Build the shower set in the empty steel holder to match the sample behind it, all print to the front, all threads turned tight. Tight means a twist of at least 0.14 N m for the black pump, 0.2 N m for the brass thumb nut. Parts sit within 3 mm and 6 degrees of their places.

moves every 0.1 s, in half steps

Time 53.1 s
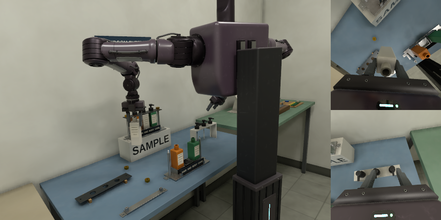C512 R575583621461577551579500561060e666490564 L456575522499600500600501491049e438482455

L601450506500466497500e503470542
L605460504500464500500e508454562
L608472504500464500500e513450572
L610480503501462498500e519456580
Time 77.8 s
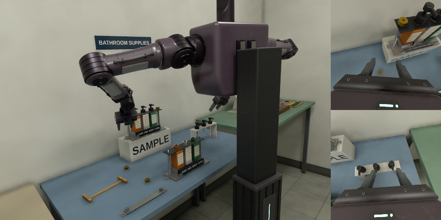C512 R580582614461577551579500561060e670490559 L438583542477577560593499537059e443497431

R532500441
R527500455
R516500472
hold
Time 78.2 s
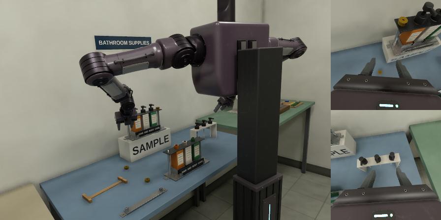C512 R585582605461576551579500561060e676489550 L438582541477577560593499537059e443497431

hold
hold
hold
B500501503
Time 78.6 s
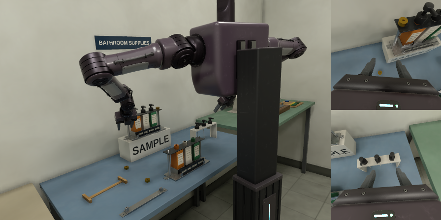C512 R585582606461577551579500561060e676489550 L438582542477577560593499537059e443497431

B500505512
R500498497 B500510525
B500515538
B500520550
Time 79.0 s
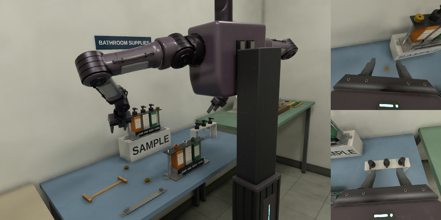C512 R573583605457576548575500566060e666489555 L431582531472577558590499544059e443497420

B500524559
B500527566
B499529571
B499529574
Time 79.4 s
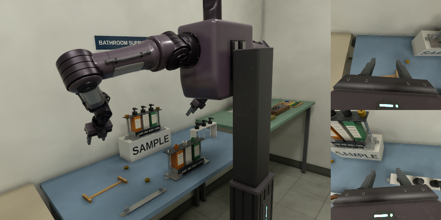C512 R530582594448577537558500582060e638489566 L409583490460577550578499563059e445497390

B498529575
B499529572
B499527568
B499524561
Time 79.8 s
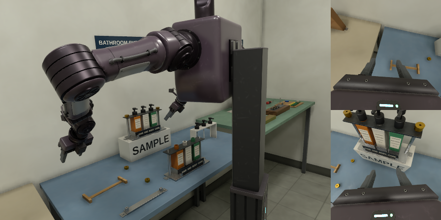C512 R494582575441577525539500592060e605489572 L398583447450577541563499578059e456497357

B499520552
B500516541
B500512529
B500507516
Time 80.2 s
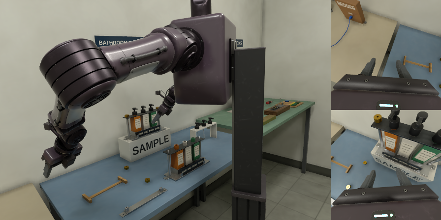C512 R478582563438577519528499596060e585489572 L396583424446577535553499585059e466497339

hold
hold
hold
hold
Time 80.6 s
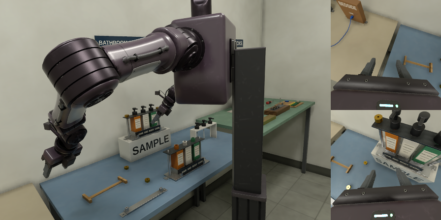C512 R478582563438577518528500596060e584489571 L397582425446577535553499585059e466497338

hold
hold
R520500477500490494486
R539502455498478488500
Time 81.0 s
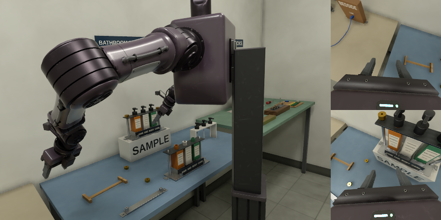C512 R480582560440579515523499597060e585489571 L396583424446577535553499585059e466497338

R551510433498466480500
R547520419500456473500
R508538429503452470500
R461554445506454471500
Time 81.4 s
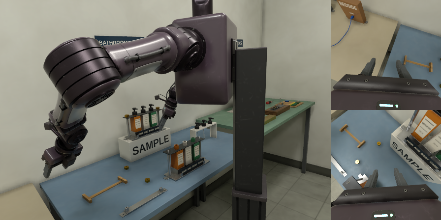C512 R485589544454589498490497599046e580489573 L397582424446577535553499585059e466497338

R431560466509460474500
R422560477508464477500e330514518
R423556481509468481500
R426554483509468483500
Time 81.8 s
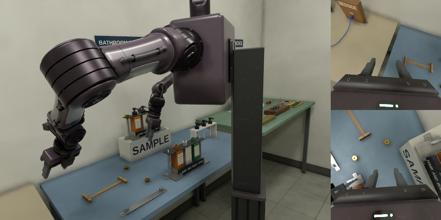C512 R467602540471596495463494593046e545493578 L396583425446577535553499585059e466497338

R427554480509468481500
R426554483509468481500
R422556484509468483500
R423556486509468483500
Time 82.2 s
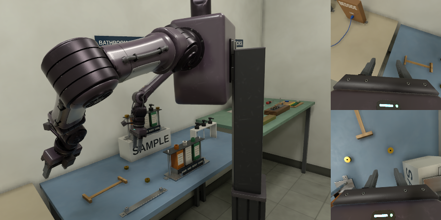C512 R450615536487599496441496580046e516499567 L396583424446577535553499585059e466497338

R425554487509468483500
R431548487508472485500
R447536491507478488500
R465524494506484492500
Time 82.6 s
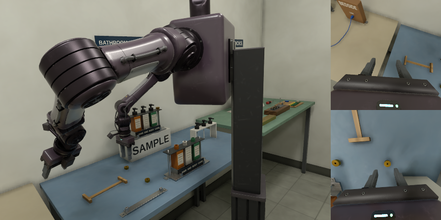C512 R437624533498600499427500568046e496507548 L396583424446577535553499585059e466497338

R483510499503492497500
R499502502
hold
hold
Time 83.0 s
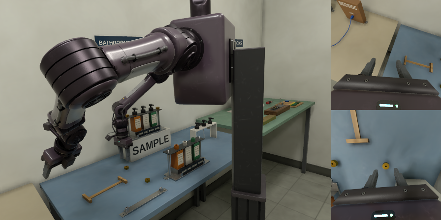C512 R435626533500600500424500565046e493509543 L396583424446577535553499585059e466497338

hold
hold
R502516499
R502538501
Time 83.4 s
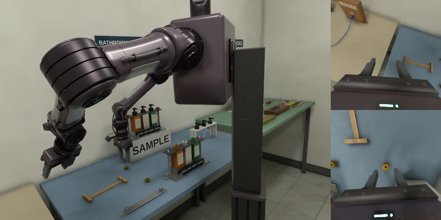C512 R435629533500600500424500565046e492510542 L396583424446577535553499585059e466497338

R505550503498500501500
R503550503
R504544501
R504532499
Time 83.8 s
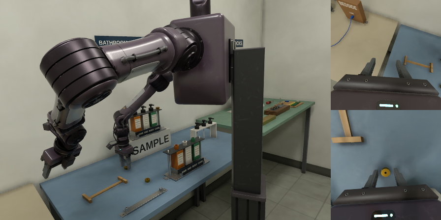C512 R435638533500600499424500565046e492519534 L396583424446577535553499585059e466497338

R504516501
hold
hold
R504498501501500502473
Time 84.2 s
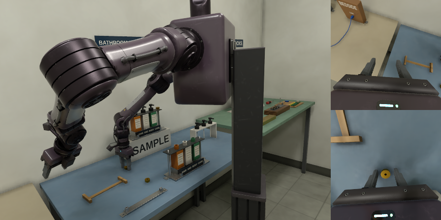C512 R435641533500600500424500565046e492521531 L396583424446577535553499585059e466497338

hold
R504498501500500500500 L502498501
hold
hold
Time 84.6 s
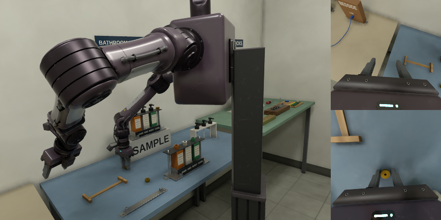C512 R435641533499600500424500565026e492521531 L396583424446577535553499585059e466497338

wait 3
R504496501500500500493
hold
hold
R504498501500500500504
hold
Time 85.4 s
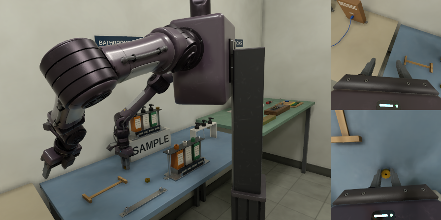C512 R435641533500600500424500565024e492521531 L396583424446577535553499585059e466497338

hold
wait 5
R507498502
R509498502
hold
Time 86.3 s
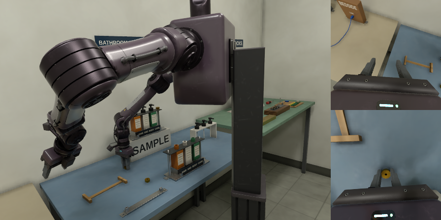C512 R435641534500600500424500565024e492521532 L396583424446577535553499585059e466497338

hold
hold
R504470501 L520510519499488496486
R511444501e510464553 L541522538498472488500
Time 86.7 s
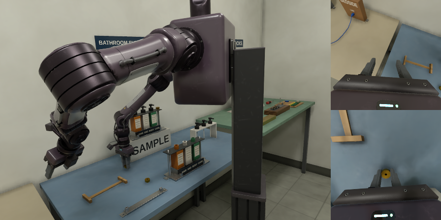C512 R435637533499600500424499565024e492519534 L399585427446578531547498588059e465498339

R538434507e534460586 L558534556499460484500
R568434511e555458598 L568540565496454480500
R583434513e561452592 L575542569496450478500
R587442512 L570540567496450480500
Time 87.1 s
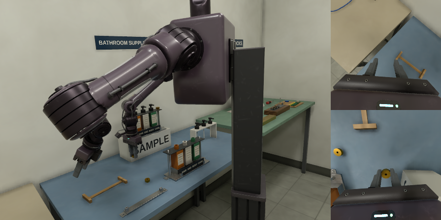C512 R450623536499600500424499565024e503509555 L413593441451586511514495599045e456515353

R573456507 L557534552497460484500
R553468503 L543524537497470489500
R545474503 L536522529497474490500
R545474503 L537520533501476489500e464502582
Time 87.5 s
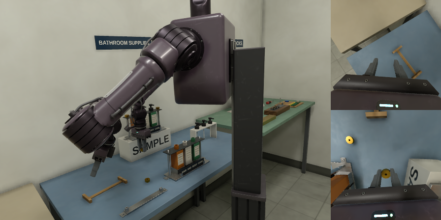C512 R461616537499600500424500565024e513503565 L422599450458591500490496599045e452530373

R550470506 L543522539500474487500e431450592
R561464507 L546526543500468487500e432436606
R566460510 L554530547500462485500e456454609
R578454510 L565534556504456484500e480476606
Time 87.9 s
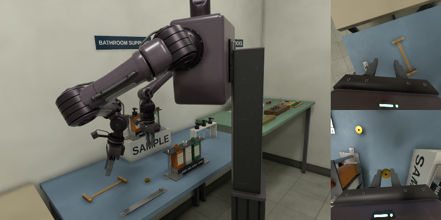C512 R472609539500600500424500565024e524498572 L431605458466594492470497595045e440520395

R586448510 L572538566509452483500e497490601
R592446508 L576542571511450482500e505496594
R593448510 L576542573514448483500e511496586
R597456511 L574540574516448485500e520506573
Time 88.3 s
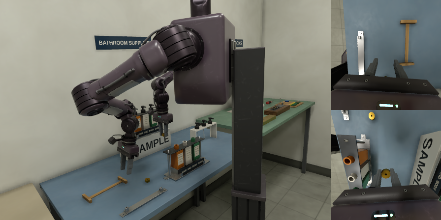C512 R494597542499600500424499565024e545491578 L449615476483598490432496574045e440519416

R599464510 L572540572516450485500e529526556
R601476509 L573542570514452485500
R603486509 L568538567514454485500
R605492510 L554528555513462488500
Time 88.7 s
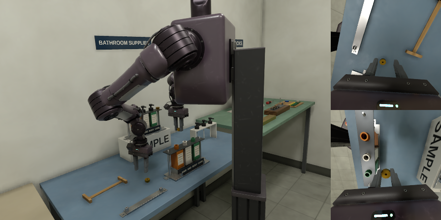C512 R517592544499600500424500565024e572490576 L464624492497600497411499545045e448526426

R605496510 L539520539510472491500
R601498509 L520510519505486496500
R597500509e613488424 L507502504
R578500508e588488432
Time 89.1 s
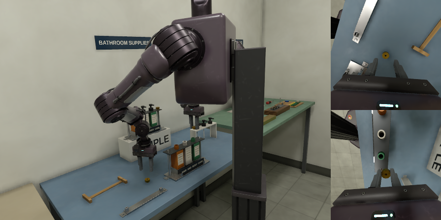C512 R536592547500600500424500565024e600487561 L467626496499600500407500536045e452529429

R554498505e557492447
R530498503e529494472
hold
hold
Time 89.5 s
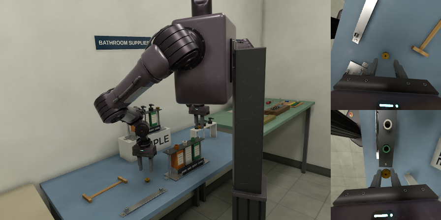C512 R544592548500600500424500565024e608486553 L467626496499600500407500536045e452529429

hold
hold
hold
R500498494
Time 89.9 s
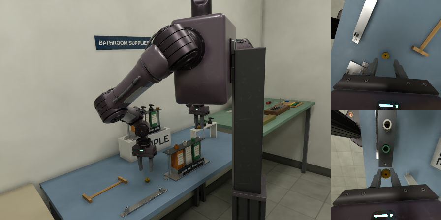C512 R543592548500600500424500565024e608486553 L467626496499600500407500536045e452529429

R498500492 L501498496
hold
hold
hold
hold
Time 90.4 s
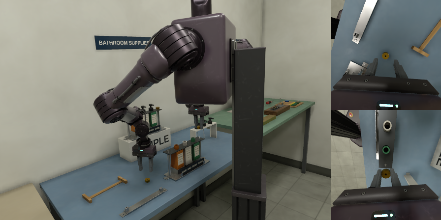C512 R543592547500600500424500565024e608486554 L467626496499600500407500536045e452529429

L501518498499498498500
L501540498
L504552499
L504552499
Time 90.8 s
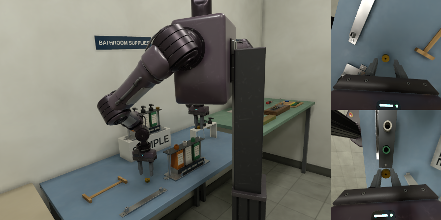C512 R543592547500600500424500565024e608486554 L467632496500600499406501535045e455532430

L501544498
L501534498
L501518498
hold
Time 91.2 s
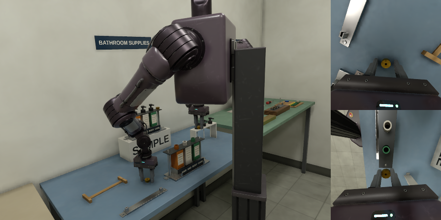C512 R543592547500600500424500565024e608486554 L468641496500600499407501536045e458534432

hold
L501498498502500499473
hold
hold
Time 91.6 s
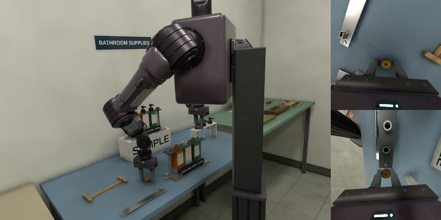C512 R543592547500600500424500565024e608486554 L468641496501600500407501536045e458534431

hold
L499498498
hold
hold
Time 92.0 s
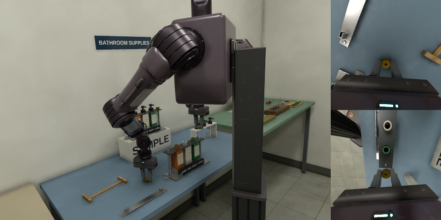C512 R543592547500600500424500565024e608486554 L467641496501600500407501536026e458534431

hold
hold
L501472498500500500490
L503442497500498500500
L508418498500492500500e473474493
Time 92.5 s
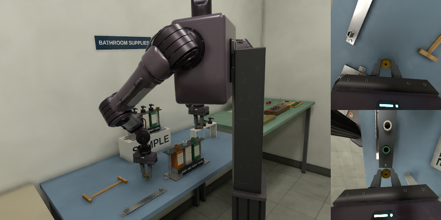C512 R543592547500600500424500565024e608486554 L468633496501600500406500534026e455533430

L513402500498484501500e474472497
L518396503498480501500e475464506
L520396504500476500500e472448517
L523396506500474500500e469428528
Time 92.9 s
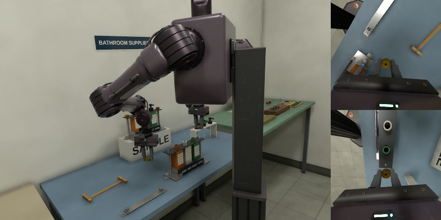C512 R543592547500600500424500565024e608486554 L471613497500600500402500521025e448524430

L527400507498472501500e475420535
L545410510498460499500e488422545
L563426516499448498500e504430555
L579458520498440501500e523450564
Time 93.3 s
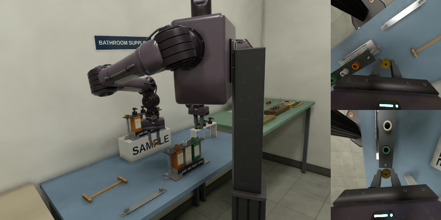C512 R543592547500600500424500565024e608486554 L482593501500600500401500485025e445508438

L586486522498436501500e537466566
L572498518500446500500e538480556
L550500512500462500500e530494537
L526500505502480499500
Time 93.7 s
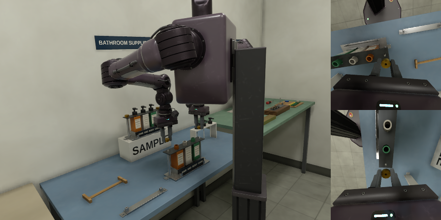C512 R543592548500600500424500565024e608486554 L496592505500600499412499452025e453503450

hold
hold
L501498498500500500500
hold
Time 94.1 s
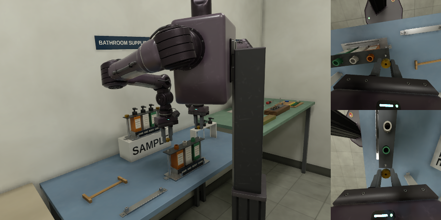C512 R543592547500600500424500565024e608486554 L496592505500600499413500451025e453503450

R504502499 L501502498
R501520498e482496518 L501520498
R501540496e466490533 L499540498
R501546496e461492537 L499546498
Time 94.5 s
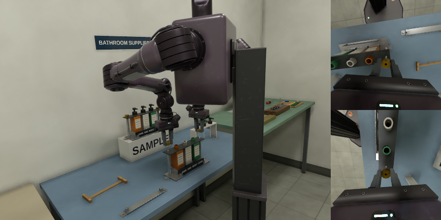C512 R543598547500600500424500565024e604485558 L496598505500600499413499451025e454506450

R499542498e461496537 L501544498
R501532498e469500528 L501532498
R503518495498500501500e480500516 L501518498
R503508495 L503506497
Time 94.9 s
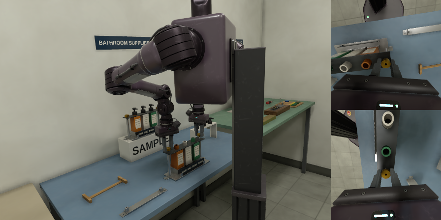C512 R543604547500600499424500565025e598484563 L496605505500600499413500451025e455509451

hold
hold
R501500496
R501494496 L501498498
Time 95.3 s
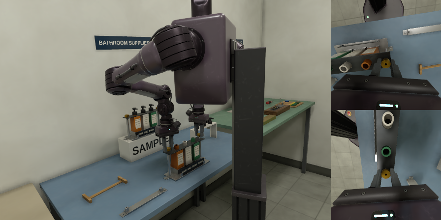C512 R543604547500600499424501565024e598484563 L496605505500600499413499451025e456509451

L501498498
R501496496
R501504496
R501508498
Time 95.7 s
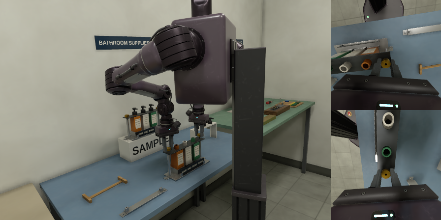C512 R543604547500600499424501565024e597484563 L496605505500600499413499451025e456509451

R501506498
hold
hold
hold
R501502498 L501502498
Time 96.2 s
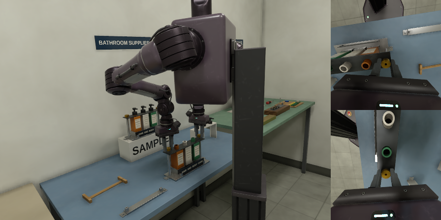C512 R543605547500600499424501565024e597484564 L496605505500600499413499451025e456509451

R501504498 L501506498
R501504498 L501506498
R501504498500508500500 L503504497499508498500
R501502498500546500500 L503502497499546498500
